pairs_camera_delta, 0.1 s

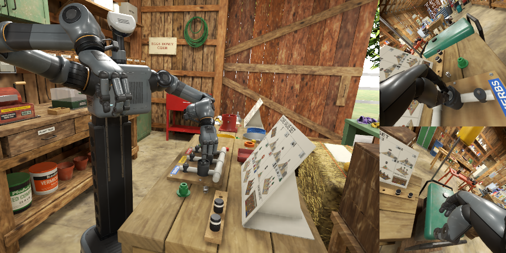R -183 -43 522, -4 97 24, 76 19 -63, 39, tips 17 18 123, 26 75 124, 6 74 124, -13 40 67. L 62 131 898, -5 98 21, -18 -22 96, 0, tips 17 -37 124, 24 -54 125, 6 -44 67, -13 -41 60. Base. Camera 431, 4 -97 -25

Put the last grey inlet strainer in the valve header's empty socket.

R: position x=+0 y=+0 z=+0 grip=+1 thumb thumb_x=+0 thumb_y=+0 thumb_z=+0 index index_x=+0 index_y=+0 index_z=+0 middle middle_x=+0 middle_y=+0 middle_z=+0 ring ring_x=+0 ring_y=-1 ring_z=-1 | L: position x=+0 y=+2 z=+1 rotation rx=+0.1 ry=+0.0 rz=+0.1 thumb thumb_x=+0 thumb_y=+1 thumb_z=+0 index index_x=+0 index_y=-1 index_z=+0 middle middle_x=+0 middle_y=+0 middle_z=+0 ring ring_x=+0 ring_y=+0 ring_z=+0 | base forward=+0 left=+0 turn_left=+0.0
